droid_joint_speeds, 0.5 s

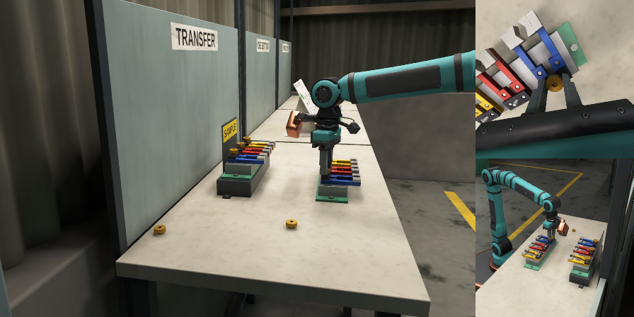R joints 39 -5 105 0 80 1, 485 -339 77, 0 1 -100, 64 77 0, 27. Base. Camera 869 699 406, -11 -96 -26, -99 12 -2

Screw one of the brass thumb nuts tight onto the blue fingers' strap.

[0.01, 0.00, 0.00, 0.01, 0.00, 2.10, 1.00, 0.000, 0.000, 0.000]
